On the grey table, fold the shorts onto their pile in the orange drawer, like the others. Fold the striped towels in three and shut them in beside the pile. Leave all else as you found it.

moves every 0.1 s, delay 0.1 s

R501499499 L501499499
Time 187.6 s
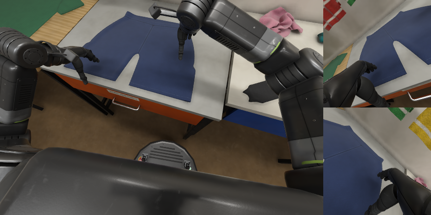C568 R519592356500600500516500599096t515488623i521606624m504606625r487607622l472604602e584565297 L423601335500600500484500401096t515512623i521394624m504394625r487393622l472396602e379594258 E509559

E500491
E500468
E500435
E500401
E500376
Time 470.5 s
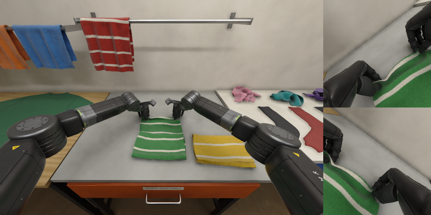C537 R522624390487599500489499599000t516538625i521552626m505550626r488547622l473549609e578574302 L478625388513599500486501401000t514462625i521447626m503448626r488453621l473451609e418566303 E500530

R500481492503500500500t502528488i498484493m500491495 L500481494503500500500t505468485i499519491m502509495
R500478488504500500500t501522492i499486495m501493497 L500478492504500500500t504476490i499515494m502507496
R500477485504500500500 L500476491504500500500t503479492i499513495m502506497e490487496
R500476483504500500500t502523492m502493497 L499476489504500500500m501507497
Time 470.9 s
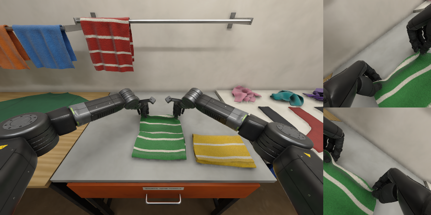C537 R521617386487599505489494599000t516538625i521552626m503548626r488547622l473549609e583572301 L478617386513599504487506401001t514463625i521446626m503447626r488453621l473451609e414563302 E500530

R500475481504500500500t501524491 L499475487504500500500
R500476478505500500500 L499476484505500500500
R500477477506500500500t501527490i497485494m501492496 L499477482506500500500t503478492
R499480476506500500500t501531487i496483493m501491495 L500480480506500500500
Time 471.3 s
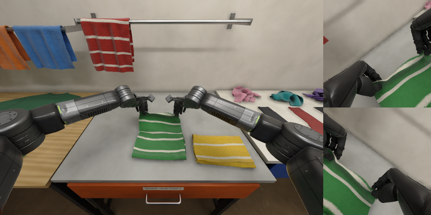C537 R521607379487598512489487599000t517537626i523552626m504548626r488547622l473549609e591570298 L477607381513598511487513402001t514463625i521446626m503447626r488453621l473451609e408558300 E500530

R499483476506500500500t502534484i495481491m501490494 L500483479506500500500
R500486475507500500500i493482492e515496492 L500486476507500500500e484495491
R500490475507500500500 L499490475507500500500e484497490
R500493474508500500500t501526489i496484493m500493496 L499493473508500500500e485501490
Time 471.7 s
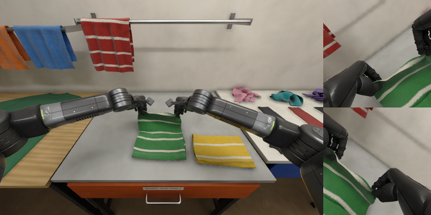C537 R521601369487597522490477597000t517539625i524552626m504548626r488547622l473549609e597569295 L477601372513597521487523404001t514463625i521446627m503447626r488453621l473451609e401556296 E500530

R500496474508500499500t500523491i496486494 L499496473508500500500e487504491
R500500473508500499500 L499500473508500500500t503476491i499515494m501508496
R500503473508500500500 L499503473508500500500t503478492i499514495
R500506473508500500500t502527489i496482493 L499505473508500500500
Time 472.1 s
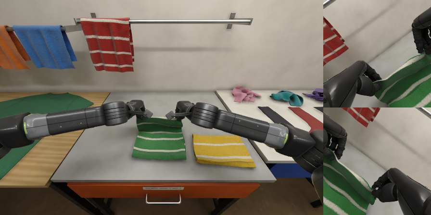C537 R521599359488594533489466593000t516539625i523553626m502548626r488547622l473549609e603570291 L477600362513594533487534407001t514462625i521446627m504447626r488453621l473451609e394557292 E500530

R500507472508500500500t501523491i497484494m502494497 L500507473508500500500
R500510471507500500500i495485494 L499510474508500500500
R499512472507500500500e506512491 L499512475507500500500i499515494e493512494
R499514474507499499500 L499514477507500500500
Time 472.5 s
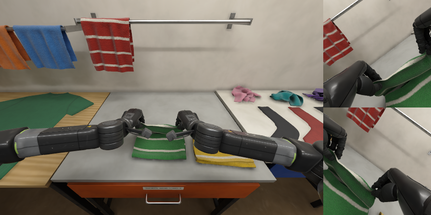C537 R521603348487589544490455589000t516539625i522552626m503547626r488547622l473549609e607576287 L476603352514589544487545412001t514463625i521446627m504447626r488453621l473451609e390563288 E500530

R500514475508500499500 L500515478507500500500
R500516477507500500500 L500516480507500500500
R500516479506500500500 L499516482507500500500
R500516481506500500500 L499516483506500500500
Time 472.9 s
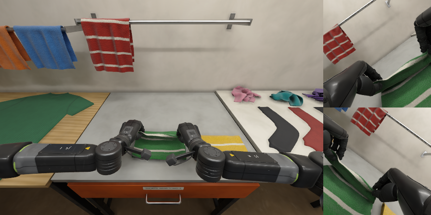C537 R521609339488584553489446583000t515539625i520553626m503547626r488547622l473549609e608582284 L476609344514584553487554417001t515462625i523446627m504447626r488453621l473451609e388570286 E500530

R500516483506500500500 L500515485505500500500
R500515485505500500500e500513494 L500515488505500500500e501513497
R500515487505500500500e499511495 L500515489505500500500e501511497
R500512490504500500500 L500512492504500500500
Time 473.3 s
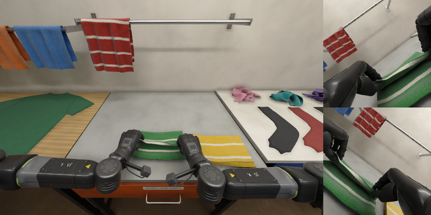C537 R520616332488580559489440579000t515539625i520553626m504547626r488547622l473549609e609589280 L476616338514580559488560421001t515462625i523446627m504447626r488453621l473451609e388576284 E500530

R500511492503500500500 L500510493503500501500
R500507494502500500500 L499507495502500501500
R500505496 L499505497502500500500
R500502498501500500500
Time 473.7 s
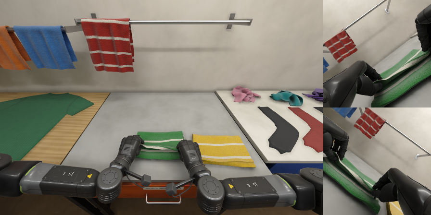C537 R520620330488577562489436576000t515539625i520553626m504547625r488547622l473549609e608593278 L476620336513577562487563424001t515462625i523446627m504447626r488453621l473451609e389580283 E500530

L500500499
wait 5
R501499500
hold
hold
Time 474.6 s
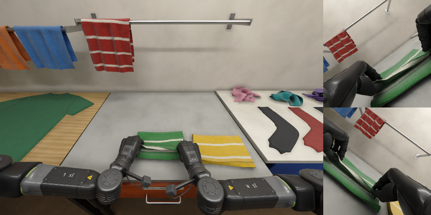C537 R520621330488577563489436576000t515539625i520553626m504547625r488547622l473549609e608593278 L476621336514577563487564424001t515462625i523446627m504447626r488453621l473451609e389581283 E500530

hold
R501499497
R502499496 L501499499
R503499495
R503499496 L501499499
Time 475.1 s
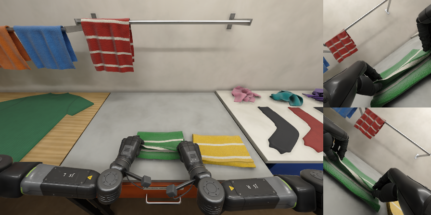C537 R521621329487577563489436576000t515539625i520553626m504547625r488547622l473549609e609593277 L476621336514577563487564424001t515462625i523446627m504447626r488453621l473451609e389581283 E500530

R502499497
Rt503527488i499482493m501494496 Lt502474489i496517493m501509495
Rt503531486i499480492m501493496 Lt503471487i496519492m501510495
Rt503535483i498478490m502491495 Lt504467484i497521491m501511494
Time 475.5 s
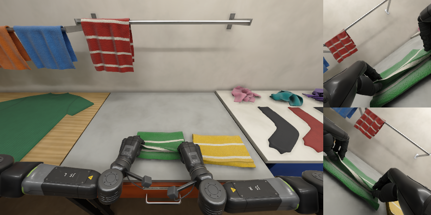C537 R521621328487577563489436576000t516539625i521552626m503547625r488547622l473549609e609593277 L476621336514577563487564424001t515462625i522446627m504447626r488453621l473451609e389581283 E500530

Rt503538480i496477489m502490494 Lt505464481i498523489m501512493
Rt505541477i497475488m503490494 Lt506461478i498525488m501513493
Rt505542476i497473487m503489494 Lt506459477i497526487m502514493
hold
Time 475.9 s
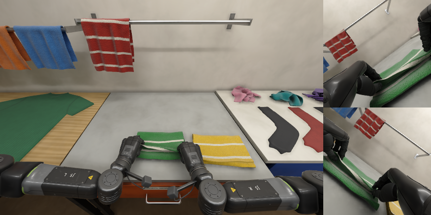C537 R521621328487577563489436576000t516540625i522553626m503547625r488547622l473549609e609593277 L476621336514577563487564424000t515461625i522446627m502447626r488453621l473451609e389581283 E500530

Rt504538479i497477489m502492495r499503501l499503501 Lt505464480i497522489m501511494r500497501l499498500
Rt501515492i499496497m501509499r499512502l497511502 L500498499t500486493i498502498m496499497r499487502l497487502
R501498499t499484500i500520501m499531503r499530502l498530502 Lt499516500i499478501m497479500r498469502l497472502
R500497498501500499500t498468500i499528499m498532502r499533500l500531500 L500497499501500500500t499530500i499472499m498472499r499469501l501467499
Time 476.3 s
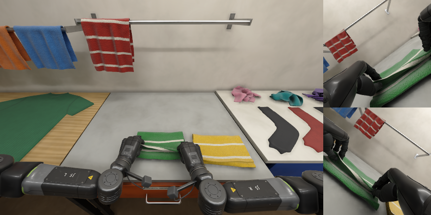C537 R521621328487577563489436576000t517541625i522555627m506550625r487551623l472553610e609593277 L476621336514577563487564424001t516461624i522445627m506445626r487449622l471447610e389581283 E500530

Rt498463500i498527498m499524499r501523498l502522498 L500497498t499534500i499474498m498475499r501481499l503476498
R499497497501500500500t499480499i499516498m500512497r501511498l502509498 L500497497501500500500t500519500m499487499r502491498
R500497497502500501500t500491499i500505499r501504499l501505498 L500497497501500500500i500496500r501494498l501496499
R500497497t500494500 L500497498502500500500t499504500
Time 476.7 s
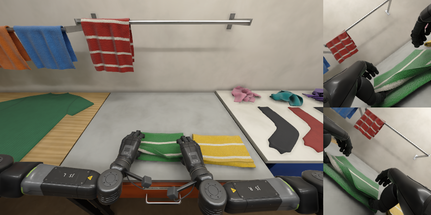C537 R521620328488576564489435575056t515512624i521584625m504582625r487583622l472583610e609593277 L476620336514576564487565425057t515489624i521416625m504417625r487420622l472414610e389581283 E500530

R500497498502500500500 L500497498t499504500i500501500r500498500
R500496498t499495500 L500496497502501500500
R500496497502500500500 L500495497503501500500
R500496497503500500500 L500496496503500500500
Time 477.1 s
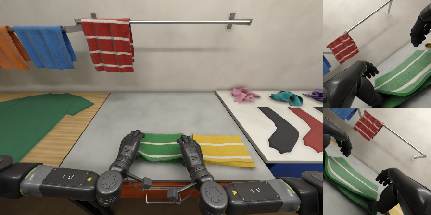C537 R521618327488574566489433574061t516508624i521585625m504585625r487585622l472586609e609594277 L476618335514574565487567427060t515491624i521416625m504416625r487415622l473413609e389582283 E500530

R501496497504500500500 L500496496503500500500
R501496497503500500500t499500500 L500496496503500500500t500499500
R501496496503500500500 L499495495504500500500
R501496495504500500500t500502500 L499496493504500500500t500498500
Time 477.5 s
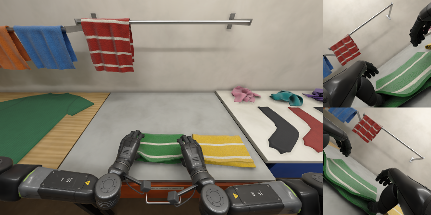C537 R522617327488571569489430571063t515506624i521585625m504585625r487585622l472586609e610594276 L476617334514572568487570430062t515493624i521416625m504416625r488415622l473413609e388582282 E500530

R501496494504500500500t500503500 L499496492504500500500
R501496494504500500500e500500500 L499496491504500500500
R501495493504500500500 L498495490504500500500e500501499
R501495491505500500500 L498495488504500500500
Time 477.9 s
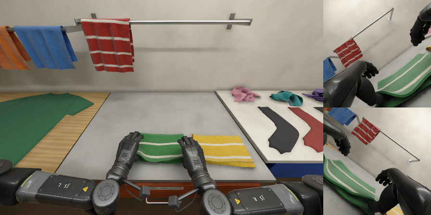C537 R522616325488568573489426567061t515509624i521585625m504585625r487585622l472586609e610595275 L475615331514568572487574434060t515491624i521416625m504416625r488415622l473413609e388584281 E500530

R502496490505500500500 L499495487505500500500
R502496490505500500500 L499496486505500500500
R502496490504500500500 L498496487504500500500
R502496490504500500500 L498497488504500500500
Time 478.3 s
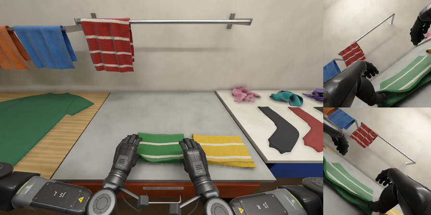C537 R523614321488563577489422562061t515509624i521585625m504585625r487585622l472586609e610596274 L475614326514563577487578439060t515491624i521416625m504416625r488415622l473413609e387585280 E500530

R501497492503500500500 L498497490
R501498495502500500500 L499498492502500500500
R500499497 L500498495
R500499498
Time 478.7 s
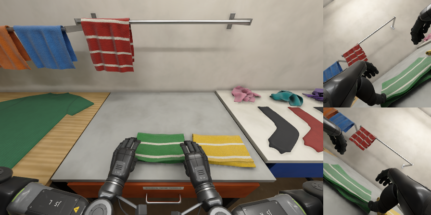C537 R523613318488559580489419558061t515509624i521585625m504585625r487585622l472586609e611598272 L474612322514559579487580442060t515491624i521416625m504416625r488415622l473413609e387587278 E500530

R500499499
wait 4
L500499500
L500500501
hold
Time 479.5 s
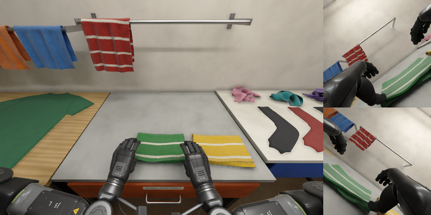C537 R523612318488559580489419558061t515509624i521585625m504585625r487585622l472586609e611598272 L474612322514559579487581442060t515491624i521416625m504416625r488415622l473413609e387587278 E500530

hold
L500499499
hold
R500493500503500500500t500495500i500505500m500505500r500505500l500505500 L499493500503500500500t500505500i500495500m500495500r500495500l500496499e500496502
R499481502508500501500t500493500i500507500m500507500r500508500l500507499 L496480502508500499500t500507500i500492500m500493500r500492500l500494499e497492500
R498471505511499501500 L494471505511500498500e493489498
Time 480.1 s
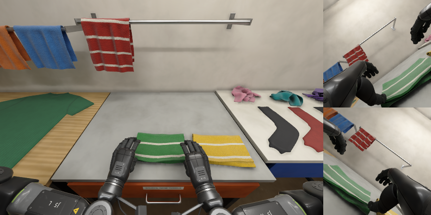C537 R523611318488557581489418556066t515507624i521587625m504587625r487587622l472590609e611598272 L474611323514557581487582445065t515493624i521413625m504413625r487413622l473411609e387587279 E500530

R496469507512499502500 L493470507512501498500m500497500l500497499e492489496
R495471510512499502500 L493471509512501498500e491489495
R493474513511499502500 L492474512511501497500e491489495
R490475516511499502500 L491476516510501497500e491487495
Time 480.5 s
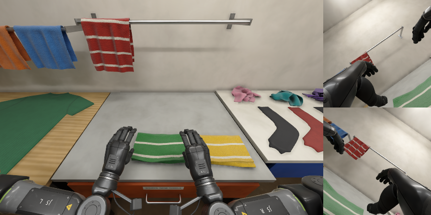C537 R521598322486542590491409541074t515503624i521591625m504592625r487592622l472593608e610596275 L471598326517542589490591459074t515498624i521408625m504409625r487408622l473406607e384583277 E500530

R487478520510499503500 L489478519510501498500
R486478523510499503500e487494516 L489478521511501498500
R486479524510499502500e487493516 L490479522510501497500
R486478524510499502500e487493515 L491478523510501497500
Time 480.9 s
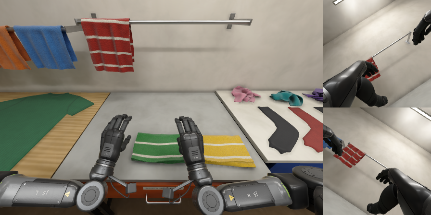C537 R516589331483528594493404527074t515502624i521591625m504592625r487592622l472593608e606594280 L467589335519528594492596473074t515498624i521408625m504409625r487408622l472406607e380577275 E500530

R488478524510499502500e488493514 L492478523510501498500
R490479523509499501500e489493513 L493479522509501499500
R491478522509499501500e490492512 L494479521508500500500
R491477522508500501500e489491512 L494477520508500500500
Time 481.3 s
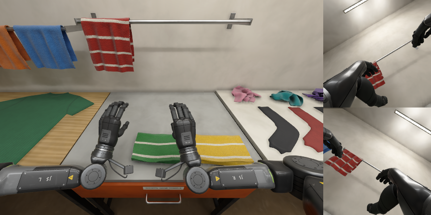C537 R511579342481515597495401514074t515502624i521591625m504592625r487592622l472593608e601590286 L463579345521515597495599486074t515498624i521408625m504409625r487408622l472406607e379574275 E500530

R491478522508500500500e488491511 L495477520508500500500
R491478523508500500500e489491511 L495477521508500500500
R492478523508500500500e489491511 L495478522508500500500
R493477524508500500500e488490511 L495478522508500500500
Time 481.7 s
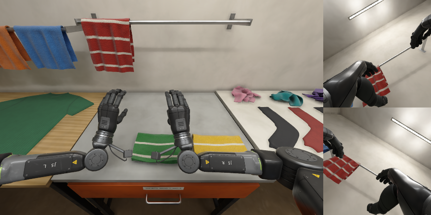C537 R507570352481503598495400502074t515502624i521591625m504592625r487592622l472593608e596587291 L461570354521503598495600498074t515498624i521408625m504409625r487408622l472406607e380571277 E500530

R493478524507500500500e488490511 L495478521507500500500
R493478524507500500500e487490510 L496477521508500500500
R494478524508500500500e486490510 L496478522508500500500
R496482520507500500500 L497482518506500500500
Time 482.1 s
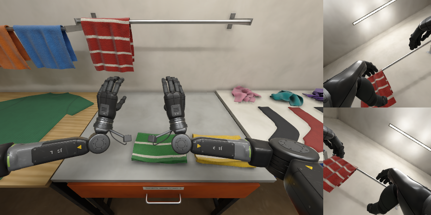C537 R504561363482493598495400492074t515502624i521591625m504592625r487592622l472593608e591583296 L459561364521492597495599509074t515498624i521408625m504409625r487408622l472406607e382568280 E500530

R498490510 L499491509503500500500
hold
hold
hold
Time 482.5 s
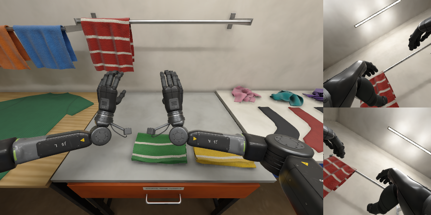C537 R503557367481488598495401487074t515502624i521591625m504592625r487592622l472593608e588581298 L458557368521488597495599513074t515498624i521408625m504409625r487408622l472406607e384567281 E500530

L501499499
L501499499
R502500499
R502500499 L502498498
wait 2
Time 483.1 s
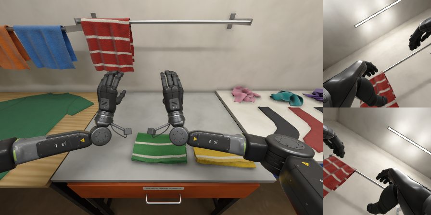C537 R503558367482488598495401487074t515502624i521591625m504592625r487592622l472593608e588581297 L458557367521489597495599513074t515498624i521408625m504409625r487408622l472406607e384567282 E500530

L501499499
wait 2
B504505501
B511515502
B519526503
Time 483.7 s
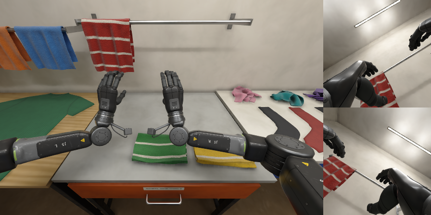C537 R503557367482488598495401487074t515502624i521591625m504592625r487592622l472593608e588581298 L458557368521488597495599513074t515498624i521408625m504409625r487408622l472406607e384568282 E500530

B527535504
B533542505
B537547506
B537549506
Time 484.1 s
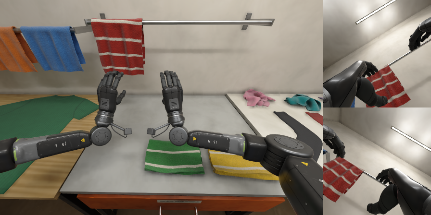C537 R503558367481488598495401487074t515502624i521591625m504592625r487592622l472593608e590581296 L458558368521489597495599513074t515498624i521408625m504409625r487408622l472406607e386568280 E500530

B536548506
B533543505
B528537505
B521527503
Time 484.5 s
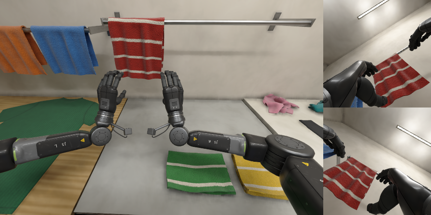C537 R503558367481488598494401487074t515502624i521591625m504592625r487592622l472593608e591581295 L459558367521489597495599513074t515498624i521408625m504409625r487408622l472406607e387567280 E500530

B514518502
hold
hold
R502499498501500500500 L502498498501500500500 B500500500
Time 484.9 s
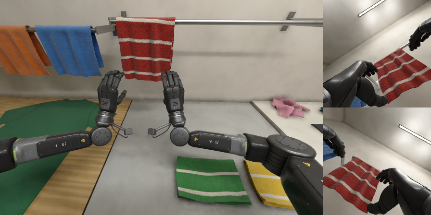C537 R504558366482488598495401487074t515502624i521591625m504592625r487592622l472593608e590581296 L460558367522489597495599513074t515498624i521408625m504409625r487408622l472406607e385567281 E500530

R499503503504501500500 L500502503504500500500
R495509509507501500500 L498508509507501500500
R496510511509501500500 L500508512509501499500
R499508510510501500500 L502505511510501499500
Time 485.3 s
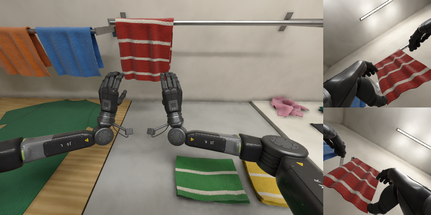C537 R503560369483482597495402480074t515502624i521591625m504592625r487592622l472593608e586582298 L459559369522482596495598520074t515498624i521408625m504409625r487408622l472406607e386569283 E500530

R500505511511501500500 L503503511511501500500
R499504513511502500500 L503502513511501500500
R498504516510502500500 L502502516510501500500
R499503517509501500500 L502502517509501500500
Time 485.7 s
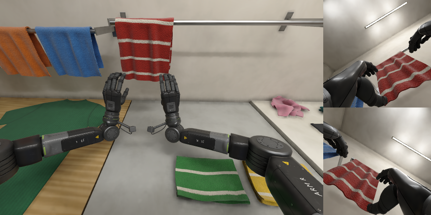C537 R502562374485467593494406466074t515502624i521591625m504592625r487592622l472593608e579584300 L460560375523467592496594535074t515498624i521408625m504409625r487408622l472406607e392573289 E500530

R500501518507501500500 L502500518507501500500
R500498519505501500500 L503498519505501500500
R501497522504500500500 L503496522504500500500
R502495525503500500500 L502496525503500499500e528501516
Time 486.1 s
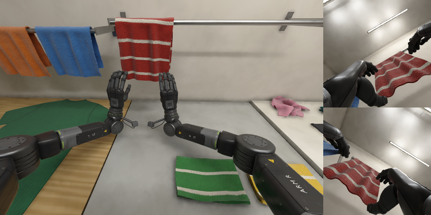C537 R501562382485458590493410457074t515502624i521591625m504592625r487592622l472593608e570585302 L460560383525459587497590544074t515498624i521408625m504409625r487408622l472406607e401576294 E500530

R503494528502500500500 L502495528503500499500
R503494527502500500500 L502493527
R503496516 L502495517501499500500
R502497505
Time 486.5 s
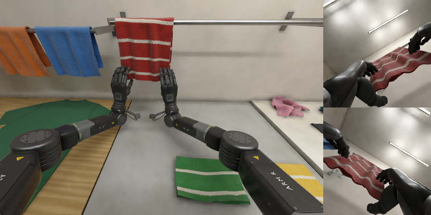C537 R502560394485455588493412453074t515502624i521591625m504592625r487592622l472593608e559583303 L461559394525455586498588547074t515498624i521408625m504409625r487408622l472406607e413576300 E500530

R501498499500501500500
R501498498
hold
hold
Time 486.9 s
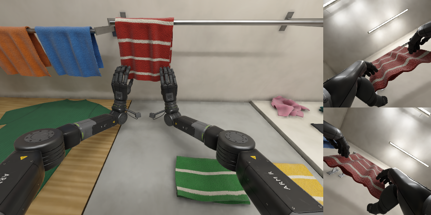C537 R502560394485455588493412453074t515502624i521591625m504592625r487592622l472593608e556583304 L461558395524455586498588547074t515498624i521408625m504409625r487408622l472406607e415577301 E500530

hold
hold
hold
hold
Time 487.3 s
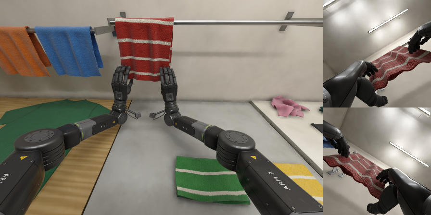C537 R502560394485455588493412453074t515502624i521591625m504592625r487592622l472593608e556583304 L461559395524455586498588547074t515498624i521408625m504409625r487408622l472406607e415577301 E500530

R501497499t500502500i500498500m500499500r500499500l500499500 L500496499t500498500i500502500m500501500l500504501
R501495499t500506500i500494500m500495500r500496500l500495501 L500495500t500494500i500506500m500505500r500504500l500510502
R501494500r500495500l500495501 L501494500
R501494500t500506500i500494500m500495500r500495500l500497500 L501494500t500495500i500506500m500505500r500504500l500507501
R501494500t500505500i500494500m500495500r500495500l500500499 L501494500t500495500i500506500m500505500r500505500l500505500
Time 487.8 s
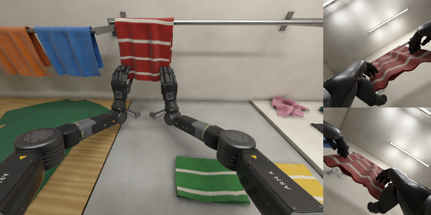C537 R502559395485455588493412453065t515507624i521587625m504588625r487589622l473586610e557582304 L461557395524455586498588547065t515493624i521413625m504412625r488411622l472415609e415576301 E500530

R501494499t500505500i500494500m500495500r500495500l499502499 L501494500t500495500i500505500m500505500l500504500
R502494499t500504500i500495500m500495500r500495500l499503498 L501494500t500495500i500505500m500505500r500505500l500504500
R502495499t500504500i500495500m500495500r500495500l499503498 L501494499t500496500i500505500m500505500r500505500l500504500
R501496498t500504500i500495500m500495500r500495500l499505498 Lt500496500i500505500m500505500r500505500l500504500
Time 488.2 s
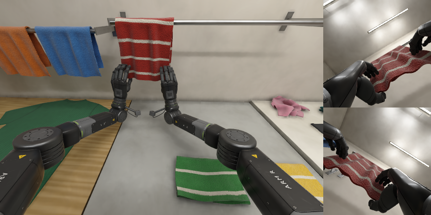C537 R502557395485455588493412453053t515513624i521580625m504582625r487583622l473582611e557581304 L461556396524455586498588547054t515488624i521419625m504418625r488416622l472420609e415575301 E500530

R501497497t500504500i500495500m500495500r500495500l499508498 L500497497t500496500i500505500m500505500r500505500l500504500
R501498497t500504500i500495500m500495500r500495500 Lt500496500i500505500m500505500r500505500l500504500
R502498496t500504500i500496500m500495500r500495500 L500497496t500496500i501505500m500505500r500505500l500505500
R501498496t500504500i500496500m500495500r500495500 L501498496t500496500i501505500m500505500r500505500l500505500
